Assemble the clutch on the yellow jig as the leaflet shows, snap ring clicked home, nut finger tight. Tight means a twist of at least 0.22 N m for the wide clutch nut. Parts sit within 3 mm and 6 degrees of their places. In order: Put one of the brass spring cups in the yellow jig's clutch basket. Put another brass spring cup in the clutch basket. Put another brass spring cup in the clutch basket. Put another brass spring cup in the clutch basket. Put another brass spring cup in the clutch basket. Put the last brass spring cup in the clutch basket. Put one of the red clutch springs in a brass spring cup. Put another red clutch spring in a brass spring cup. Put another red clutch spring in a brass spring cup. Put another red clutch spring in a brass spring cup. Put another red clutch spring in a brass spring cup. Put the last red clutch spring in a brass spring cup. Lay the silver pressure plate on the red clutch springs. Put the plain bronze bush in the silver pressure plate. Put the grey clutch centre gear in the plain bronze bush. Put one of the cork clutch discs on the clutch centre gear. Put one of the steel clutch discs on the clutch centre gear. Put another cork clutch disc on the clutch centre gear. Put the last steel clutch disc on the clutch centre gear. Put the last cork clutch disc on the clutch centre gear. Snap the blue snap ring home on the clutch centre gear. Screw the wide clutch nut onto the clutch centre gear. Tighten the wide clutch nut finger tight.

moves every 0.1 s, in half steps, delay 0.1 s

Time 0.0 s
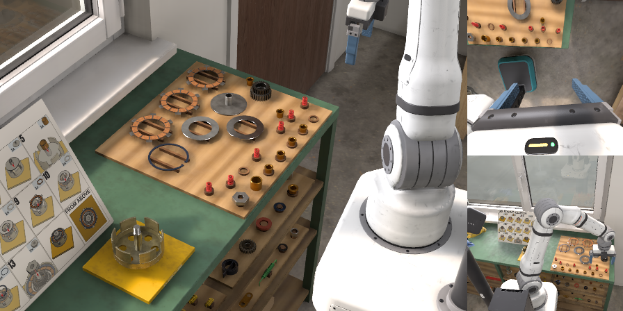C542 R576733599500600501540499592110e583619525

hold
B503500494
B511500479
B519499460
R497502503 B523500449
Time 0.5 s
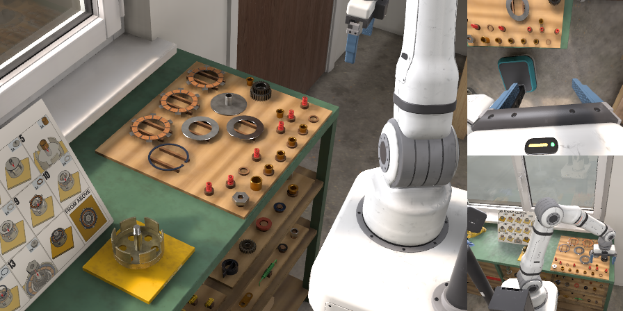C542 R576733600500600501542499591110e582619526

R503500500 B520500450
B512499460
hold
R501500498
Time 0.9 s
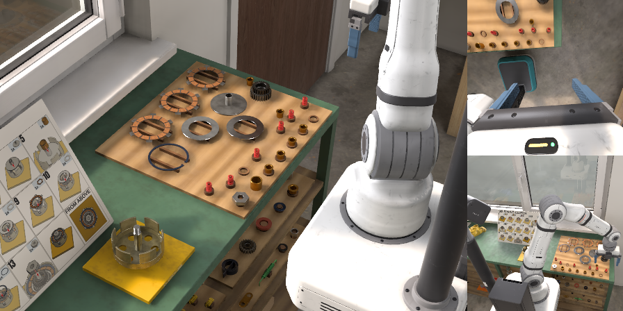C542 R580733604500600501550499587110e579619530

R498500499
hold
hold
hold
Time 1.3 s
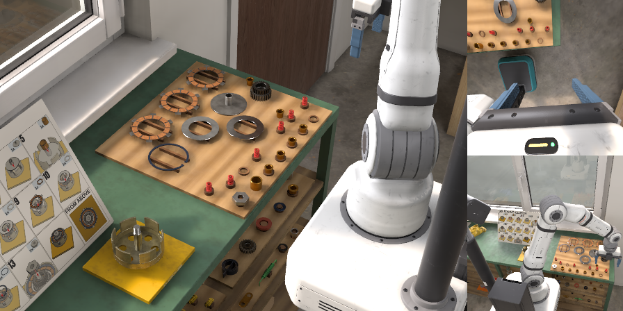C542 R581733605500600501551499586110e579619530

R490500498500506500460 B500500500
R475504497500514500460
R459514496498522499460
R449528496497526500460
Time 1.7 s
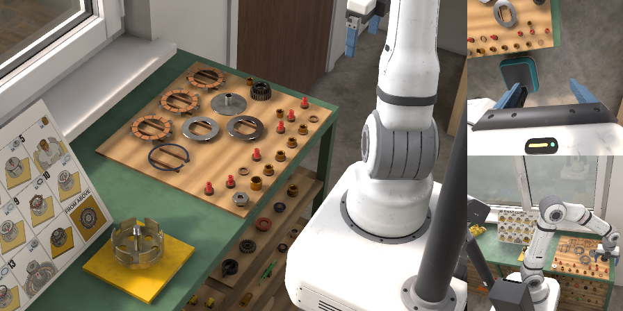C542 R577734604500600501556499583097e578619530

R447554495500528500460
R450576495500526500460
R455588495500524500460
R456590496500522500466
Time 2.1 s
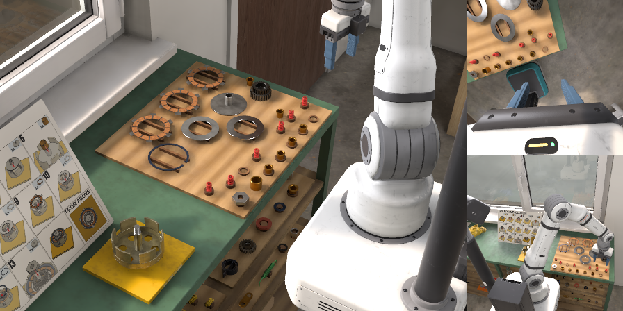C542 R567747603500600500571500570061e574622537

R457590495502522501500
R457590495502522501500
R457588495500522500500
R459588496500522500500
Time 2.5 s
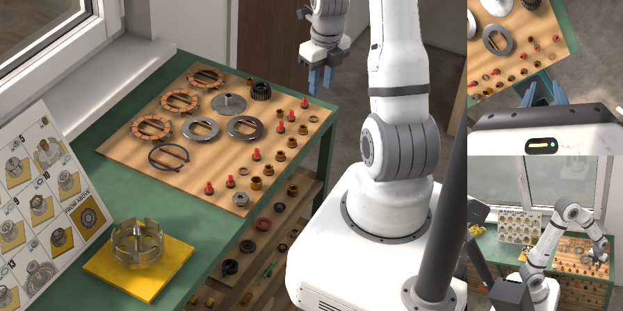C542 R557766602500600500582500557031e568629550

R470580498502516501500
R482570497502510501500
R494550498
R498532499
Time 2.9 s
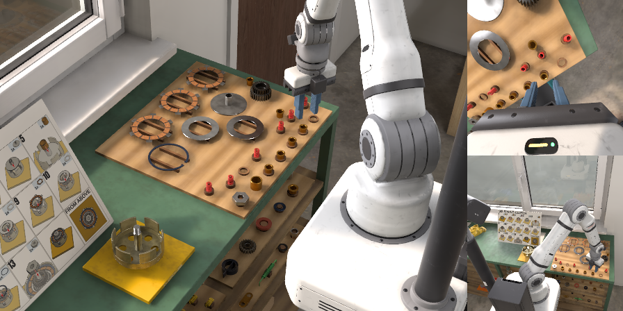C542 R552783602500600500588500548031e561640562

R500516500
hold
hold
R500500500
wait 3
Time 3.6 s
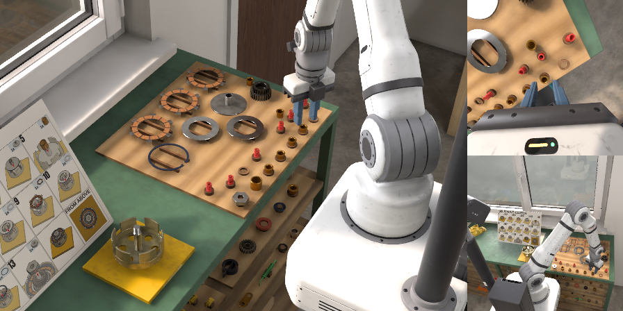C542 R552786602500600500588500548031e561643565

R498514499
R498526499
R498530499
R500524497
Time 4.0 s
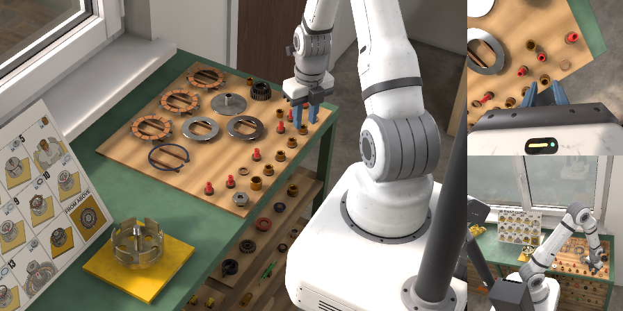C542 R551789602500600500588500548031e560645566

R501512498
hold
R500500500
R500500500498500499480
hold
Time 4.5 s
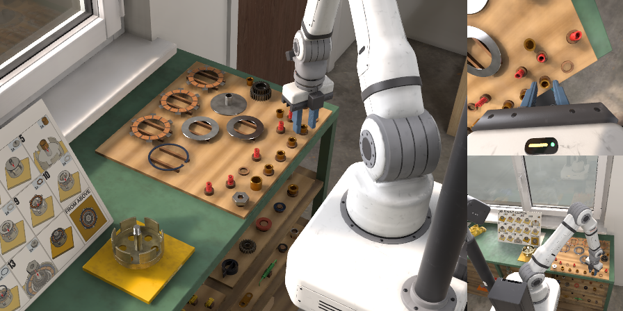C542 R551792602500600500588500548031e559647568

hold
hold
hold
hold
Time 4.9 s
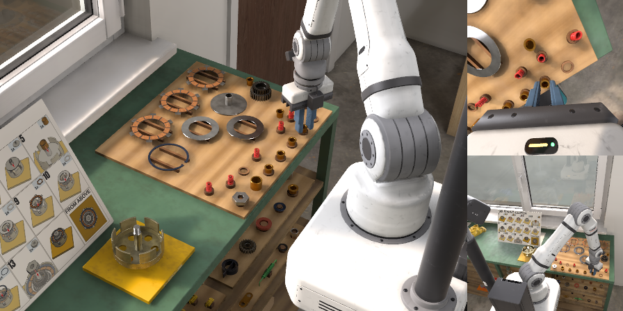C542 R551792602501600500588500548019e559647568

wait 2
R500478500
R497456498
R481440482
R463438462
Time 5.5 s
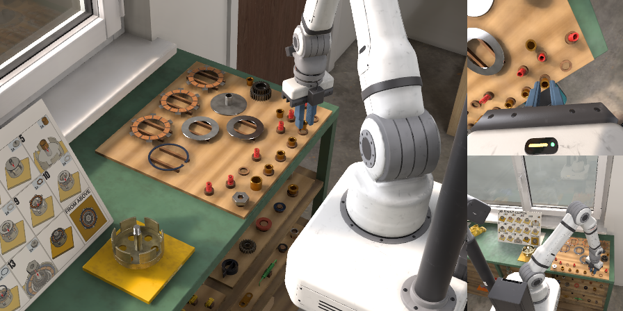C542 R551787602500600500588500548018e560644566

R445454442
R433474429
R426484424
R426486421
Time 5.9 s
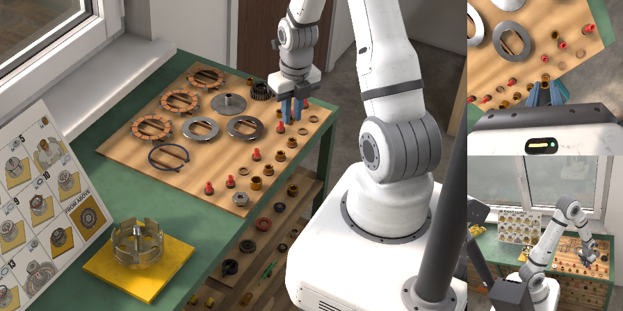C542 R542778592501600500588499548018e554635554

R426486421
R427486422
R426486424
R424486423
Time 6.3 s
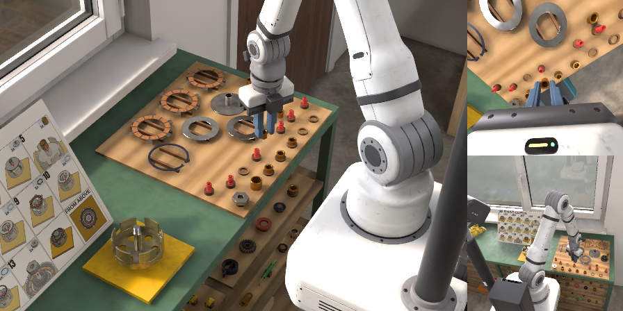C542 R524775574501600500588499548018e545631543

R424484423
R424484423
R424486423
R424486423
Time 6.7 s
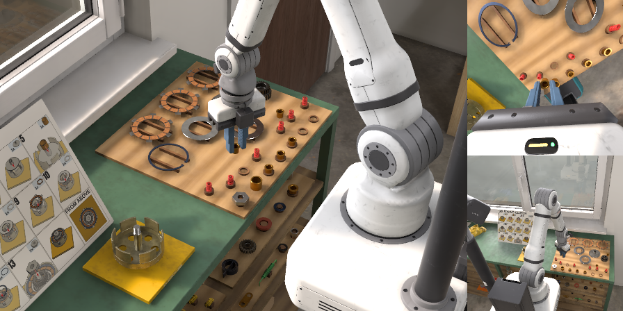C542 R508772557501600500588500548018e537629531

R424486423
R424486423
R424486423500500500500
R423486422
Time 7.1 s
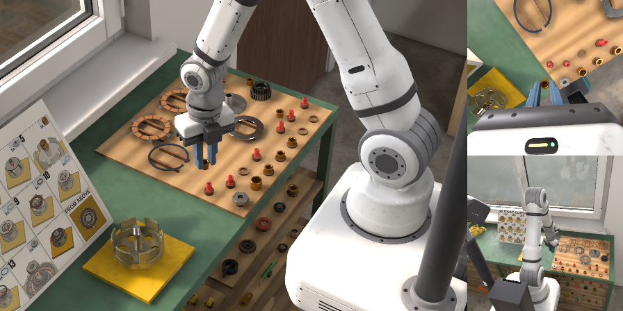C542 R493769541500600500588500548018e530628520

R423486422
R424488423499500502500
R424492423
R425498426
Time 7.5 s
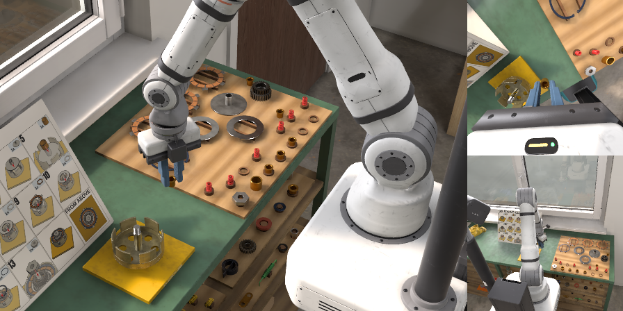C542 R476766524500600500588499548018e524629510

R434510434
R449522447
R472528471
R490528490
